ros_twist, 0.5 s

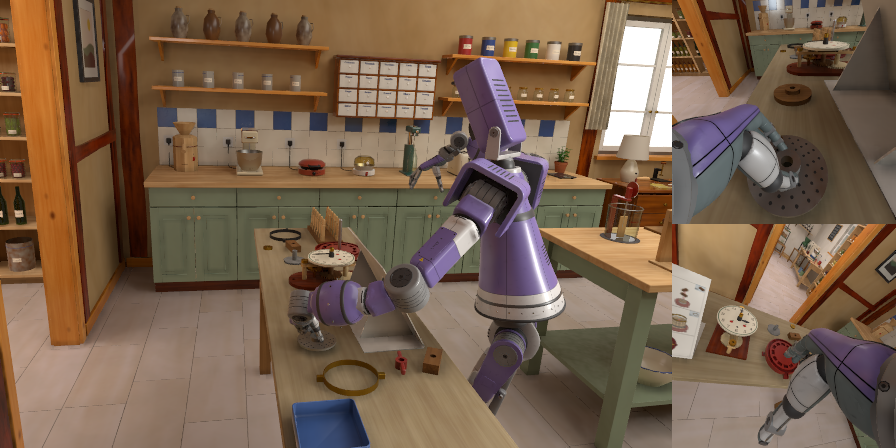R 375 -401 373, 0 0 -100, 97 26 0, 96, tips 15 -12 123, 21 106 124, 4 106 125, -13 107 122. L 426 329 36, -24 -44 -87, -88 48 0, 19, tips 15 -22 124, 15 -69 125, 7 -44 69, -10 -41 61. Base. Camera -284 1526 779, 46 -84 -27, -87 -49 5

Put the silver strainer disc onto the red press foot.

right_twist: {linear: {x: 0.000, y: 0.000, z: 0.000}, angular: {x: 0.00, y: 0.00, z: 0.00}}
right_gripper: {position: 0.096}
right_thumb: {thumb_x: 0.000, thumb_y: 0.000, thumb_z: 0.000}
right_index: {index_x: 0.000, index_y: 0.000, index_z: 0.000}
right_middle: {middle_x: 0.000, middle_y: 0.000, middle_z: 0.000}
right_ring: {ring_x: 0.000, ring_y: 0.000, ring_z: 0.000}
left_twist: {linear: {x: 0.011, y: -0.005, z: 0.222}, angular: {x: -0.01, y: -0.01, z: -0.28}}
left_gripper: {position: 0.005}
left_thumb: {thumb_x: 0.000, thumb_y: -0.002, thumb_z: 0.000}
left_index: {index_x: 0.000, index_y: 0.000, index_z: 0.000}
left_middle: {middle_x: 0.000, middle_y: 0.000, middle_z: -0.010}
left_ring: {ring_x: 0.000, ring_y: -0.003, ring_z: -0.007}
cmd_vel: {linear: {x: 0.000, y: 0.000}, angular: {z: 0.000}}
